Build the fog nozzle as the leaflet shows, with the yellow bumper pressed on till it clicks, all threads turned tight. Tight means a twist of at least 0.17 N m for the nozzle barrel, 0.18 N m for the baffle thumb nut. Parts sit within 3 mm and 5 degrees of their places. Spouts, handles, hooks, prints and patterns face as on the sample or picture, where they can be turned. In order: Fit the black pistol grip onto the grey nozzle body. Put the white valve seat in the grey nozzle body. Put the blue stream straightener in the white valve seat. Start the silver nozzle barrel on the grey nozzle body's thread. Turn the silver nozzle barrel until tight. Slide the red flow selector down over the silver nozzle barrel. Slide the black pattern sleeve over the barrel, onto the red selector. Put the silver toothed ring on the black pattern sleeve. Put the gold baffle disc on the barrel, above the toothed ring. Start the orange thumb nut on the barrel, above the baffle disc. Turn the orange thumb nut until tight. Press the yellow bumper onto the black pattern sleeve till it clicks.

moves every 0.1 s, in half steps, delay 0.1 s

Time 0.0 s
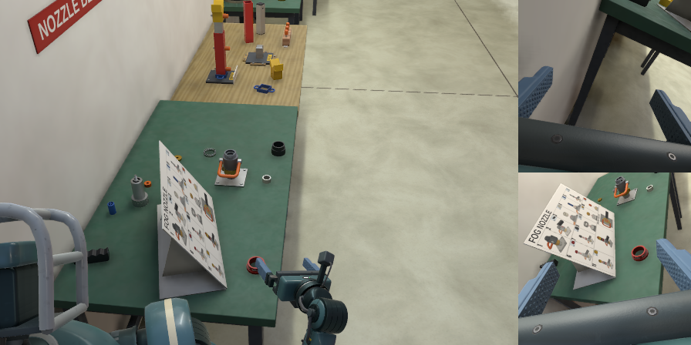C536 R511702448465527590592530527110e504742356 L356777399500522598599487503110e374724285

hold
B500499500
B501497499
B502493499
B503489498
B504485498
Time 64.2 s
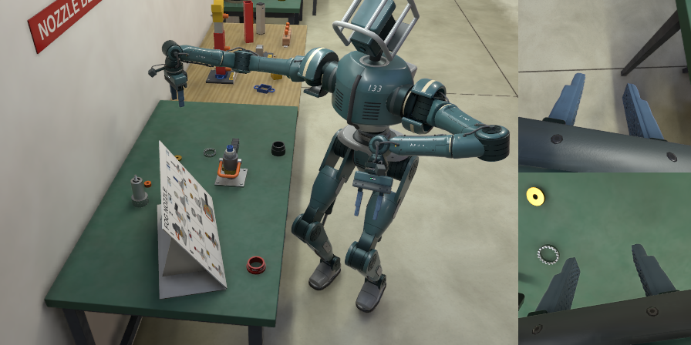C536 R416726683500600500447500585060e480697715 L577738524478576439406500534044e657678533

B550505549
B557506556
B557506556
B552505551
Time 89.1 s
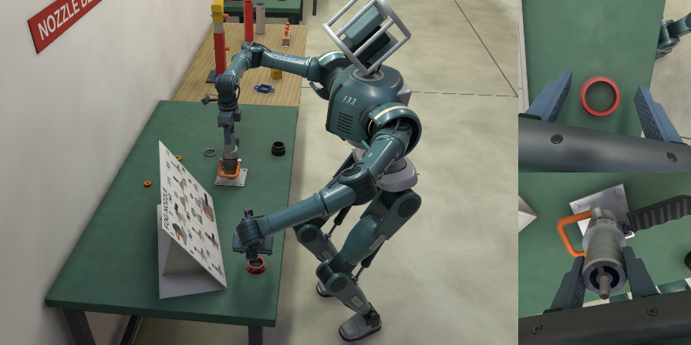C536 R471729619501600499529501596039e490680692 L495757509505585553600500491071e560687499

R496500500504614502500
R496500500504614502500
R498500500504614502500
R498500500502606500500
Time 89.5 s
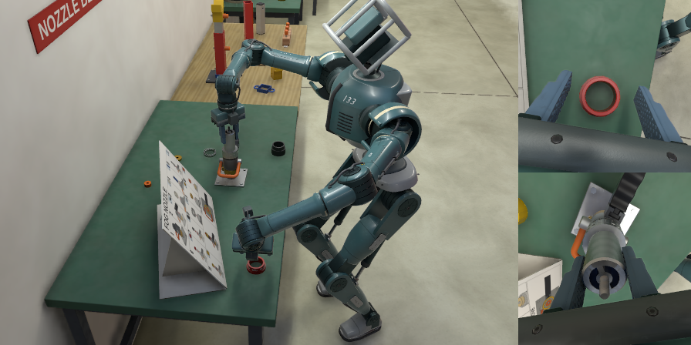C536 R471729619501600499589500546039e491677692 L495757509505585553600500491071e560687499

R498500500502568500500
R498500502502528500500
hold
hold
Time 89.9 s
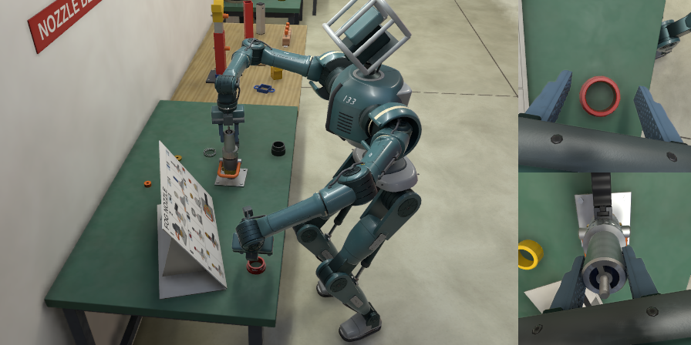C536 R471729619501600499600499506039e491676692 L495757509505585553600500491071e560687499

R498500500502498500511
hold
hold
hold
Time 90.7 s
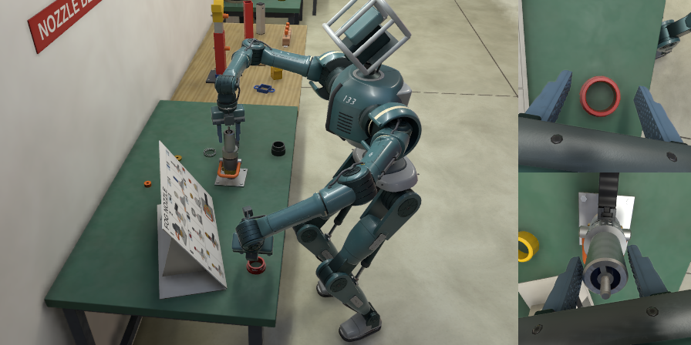C536 R471729619501600500596499527050e491676692 L495757509505585553600500491071e560687499

R500500500500388498500e500500500
R500500500500388498500
R500500500500390498500
R500500498500386498500
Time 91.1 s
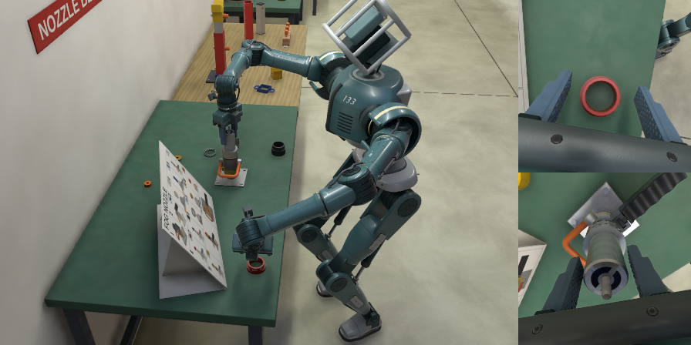C536 R471729619501600501549499587050e491677691 L495757509505585553600500491071e560687499

R500500500500388500500
R500500500500388500500
R500500500500388498500
R500500500502388498500
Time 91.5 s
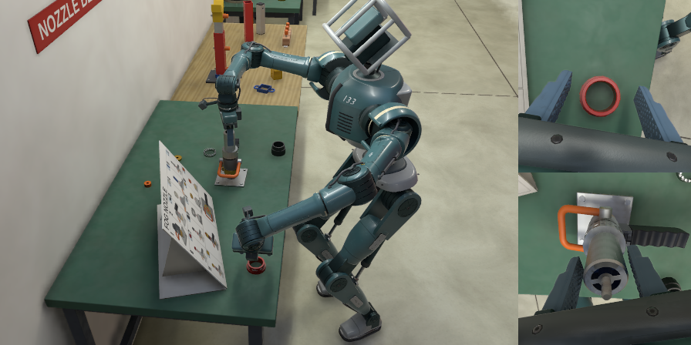C536 R471729619500600501471499596050e490679691 L495757509505585553600500491071e560687499

R500500500500388500500
R500500500500386500500
R500500500500388498500
R500500500502388498500
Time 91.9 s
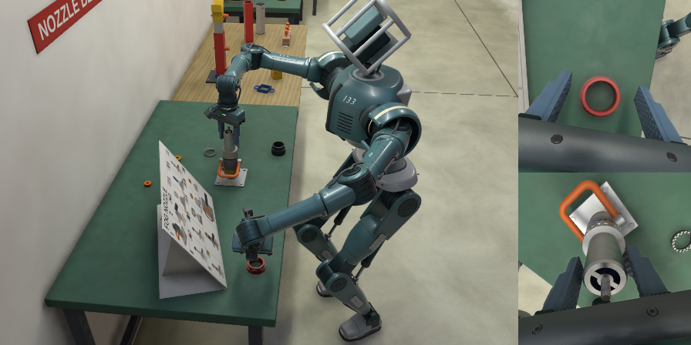C536 R471729619499600500411499545050e490681691 L495757509505585553600500491071e560687499

R500500500502388498500e500500500
R500500498500388498500
R500500498500388498500
R500500500500388498500
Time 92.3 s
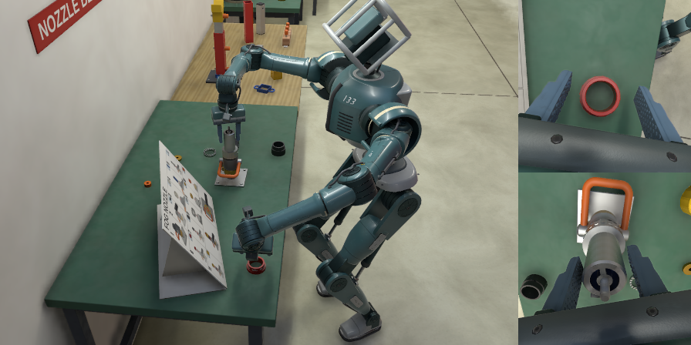C536 R471729619499600500405499468050e490682691 L495757509505585553600500491071e560687499

R500500500500388498500
R500500500500388498500
R500500500500388500500
R500500500500388500500
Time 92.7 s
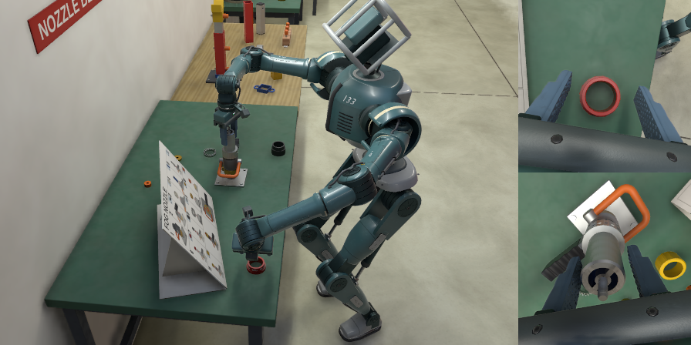C536 R471729619500600499457499410050e490684691 L495757509505585553600500491071e560687499

R500500500502388498500
R500500500502390498500e500496498
R500500500500396498500
R500500500500432500500
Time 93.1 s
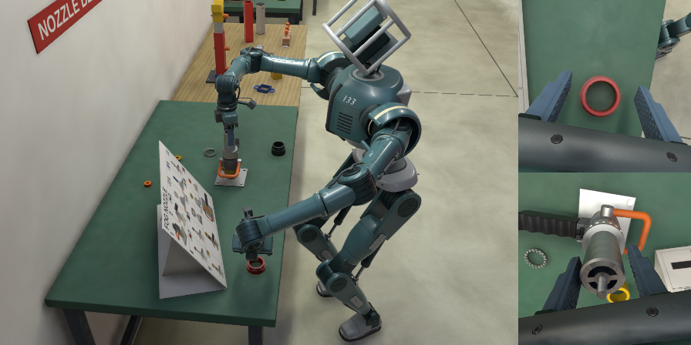C536 R471729619500600499535499406050e490685691 L495757509505585553600500491071e560687499

hold
hold
R500500500500500500500
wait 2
R500500500500500500460
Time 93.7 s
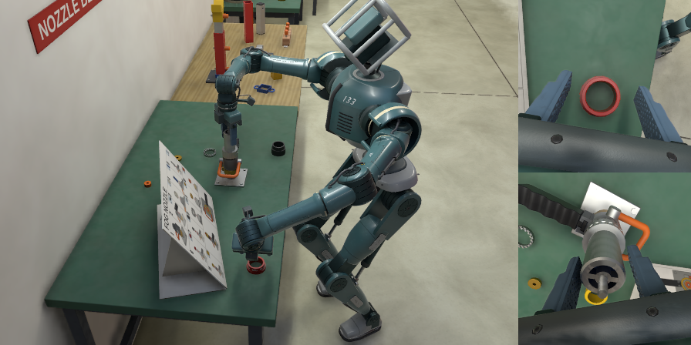C536 R471729619500600499554499416050e490685691 L495757509505585553600500491071e560687499

R500500500500500500460
R500500500500500500460
R502500498500500500490
R502500498500508500490
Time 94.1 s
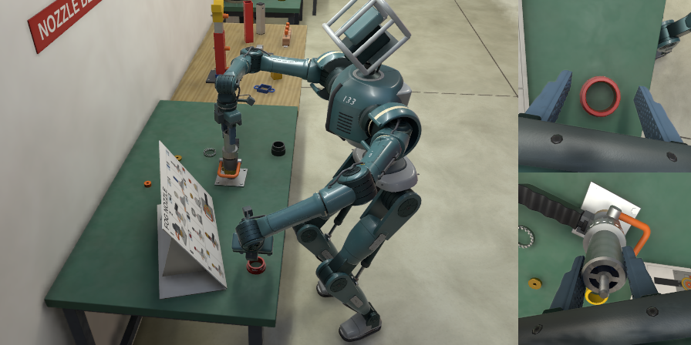C536 R470729619500600499554499416039e490685691 L495757509505585553600500491071e560687499

R502500500500544500490
R502500498500586500500
R502500498500608502500
R502500498500612502500
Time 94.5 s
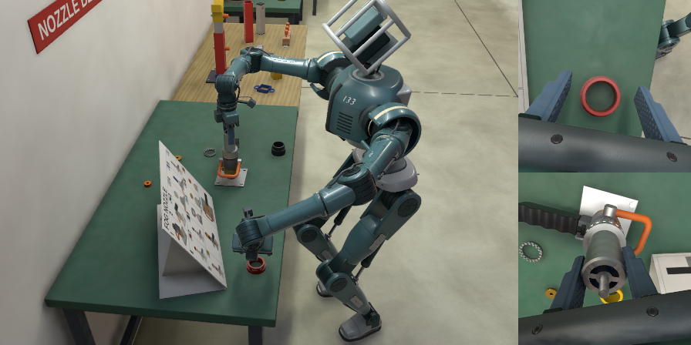C536 R470729619500600499526499403039e490684692 L495757509505585553600500491071e560687499

R502500498500612502500
R502500498500612502500
R500500496500612504500
R500500496500614504500e500488496
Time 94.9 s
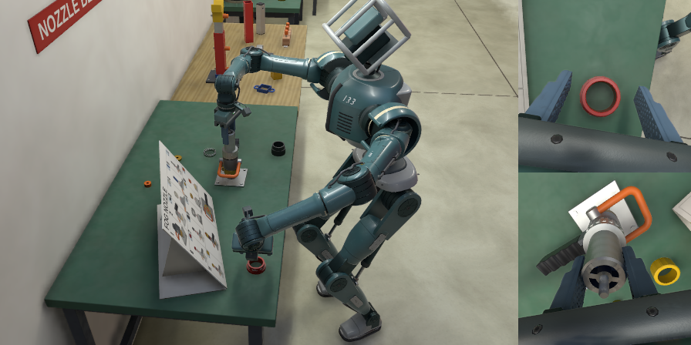C536 R470729620501600499450500414039e490684692 L495757509505585553600500491071e560687499

R500500496500614504500
R500500496500614504500
R500500496500612504500
R498500496500614504500
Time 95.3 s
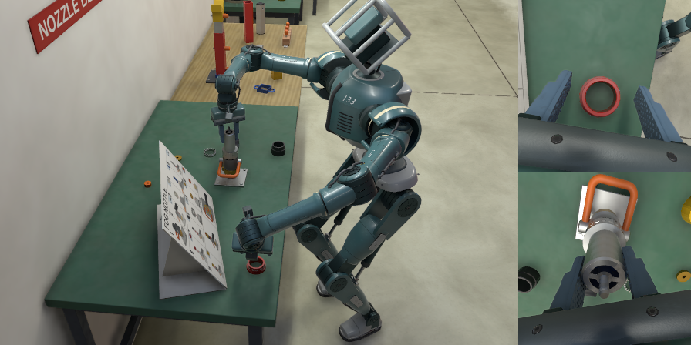C536 R471729620501600500401501486039e490683692 L495757509505585553600500491071e560687499

R498500496500614504500e500488494
R498500496502614506500
R496500496502614506500
R496500496502614506500
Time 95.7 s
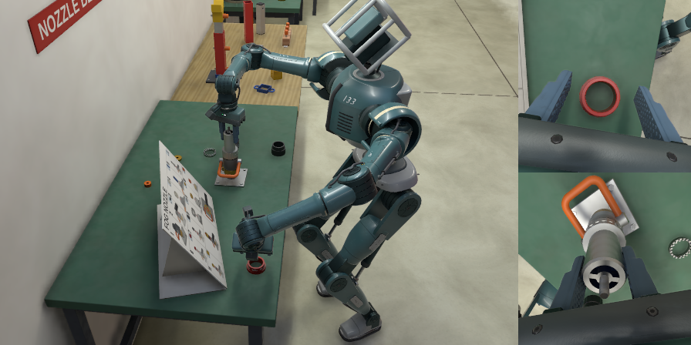C536 R471729620501600500421501561039e490681692 L495757509505585553600500491071e560687499

R496500496502614506500
R496500498502614506500
R496500498504614506500e500484492
R496500498504612504500
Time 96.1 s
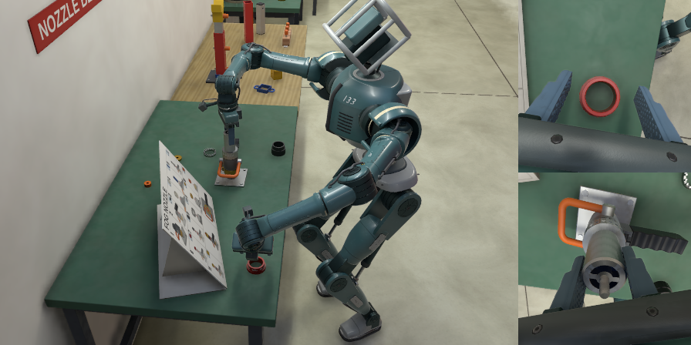C536 R471729620502600499480501598039e490681692 L495757509505585553600500491071e560687499

R496500500504614504500
R496500500504614502500 L500502500
R496500500504614502500
R496500500504614502500
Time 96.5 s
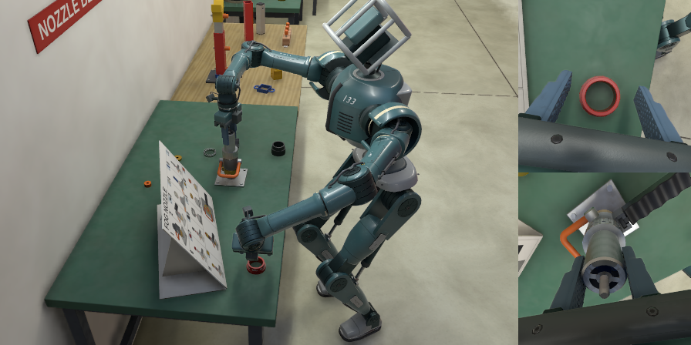C536 R471729619501600499556500583039e490679692 L495757509505585553600500491071e560687499

R496500502504614502500e502484494
R498500502502606502500
R498500502502570500500
R498500502502528500500
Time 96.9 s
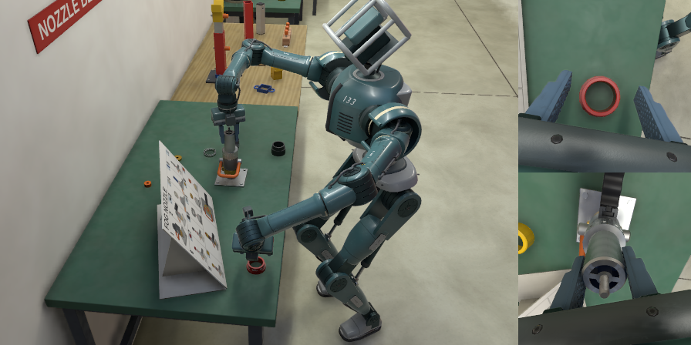C536 R471729619501600499598499519039e491677692 L495757509505585553600500491071e560687499

hold
hold
R498500502502500500511
hold
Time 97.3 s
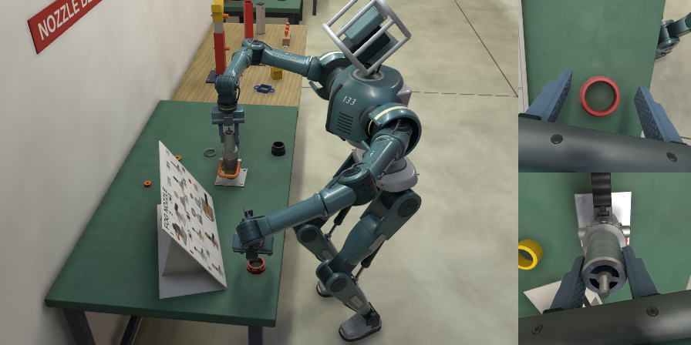C536 R471729619501600499600499507039e491676692 L495757509505585553600500491071e560687499

hold
hold
R502500500500492500500
R500500500500454500500
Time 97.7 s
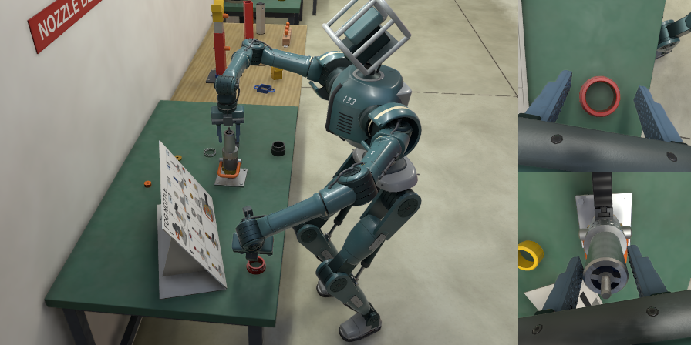C536 R471729619501600500600499507050e491676692 L495757509505585553600500491071e560687499

R500500500502414500500
R500500500502392498500
R502500500502386498500
R500500500500386498500
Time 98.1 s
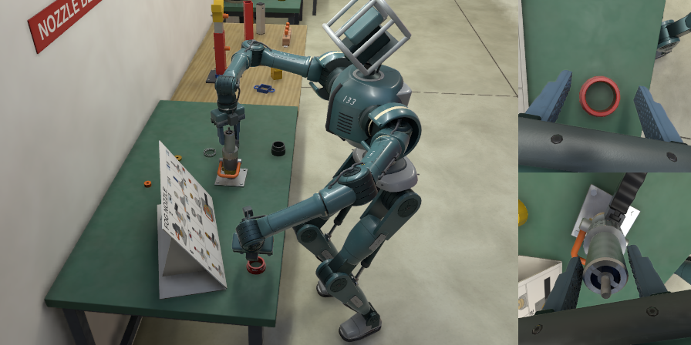C536 R471729619501600501578499563050e491678691 L495757509505585553600500491071e560687499

R500500500500386498500
R498500500500388498500e500502502
R500500500500388498500
R500500500500386498500
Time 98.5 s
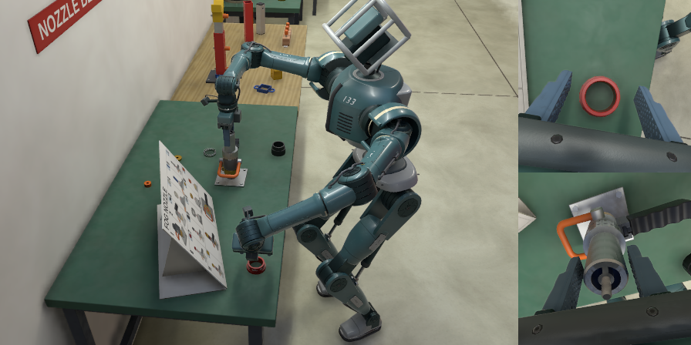C536 R471729619500600501498499600050e490679691 L495757509505585553600500491071e560687499

R500502500500386498500
R500500500500386500500
R500500500500386500500
R500500500502388498500
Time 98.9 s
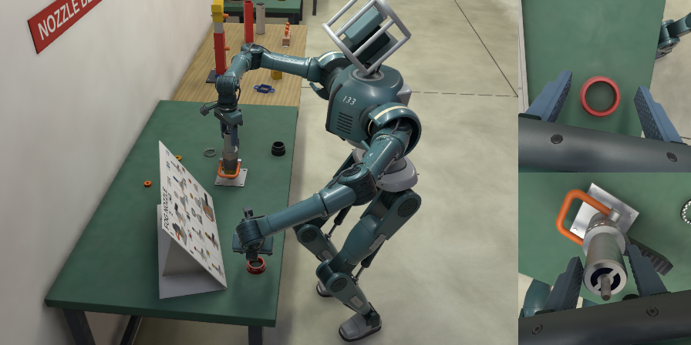C536 R471729619499600500433499574050e490681691 L495757509505585553600500491071e560687499

R500500500502386498500
R500500498500386498500
R500500500500386498500e500498500
R500500500500386498500
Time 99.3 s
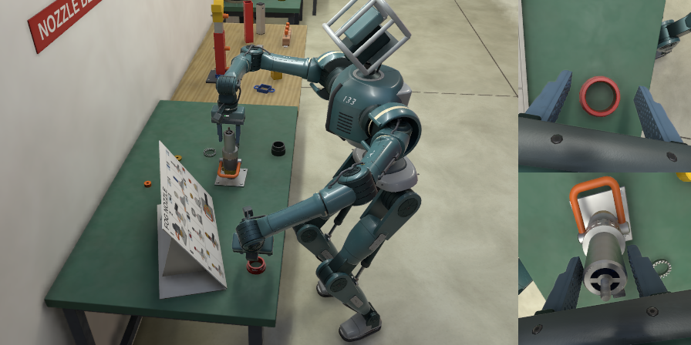C536 R471729619499600500400499502050e490683691 L495757509505585553600500491071e560687499

R500500500500386500500
R500500500500386498500
R500500500500386498500
R500500498500386498500
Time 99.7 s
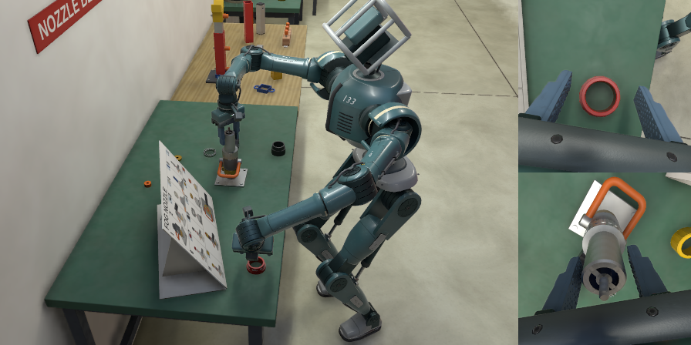C536 R471729619500600499430499429050e490683692 L495757509505585553600500491071e560687499

R500500500502386498500
R500500500502386498500
R500500500500386498500
R500500500500386498500
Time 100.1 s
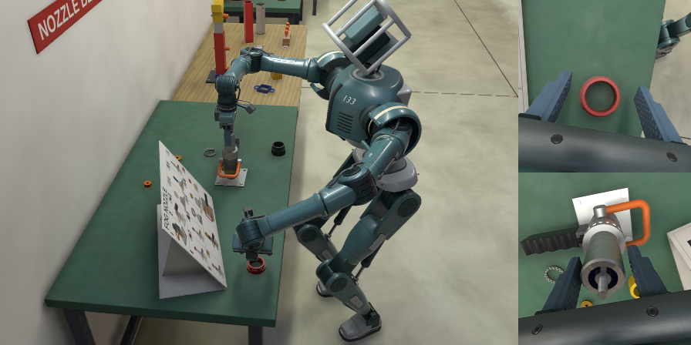C536 R471729619500600499504499400050e490685691 L495757509505585553600500491071e560687499

R500500500500386500500
R500500498500386500500
R500500500500394498500e500500500
R500500500502432498500
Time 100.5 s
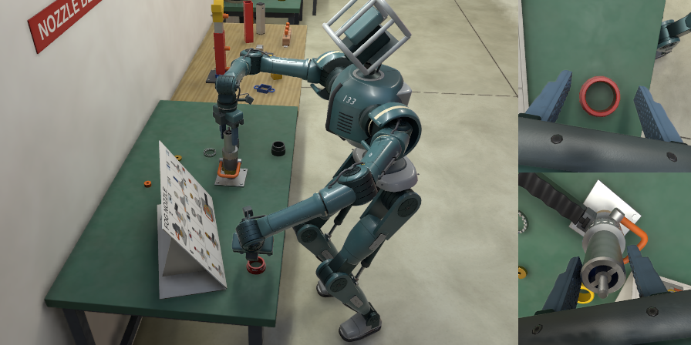C536 R471729619500600499575499434050e489686691 L495757509505585553600500491071e560687499

R500500500502472500500
hold
hold
R500500500500500500460
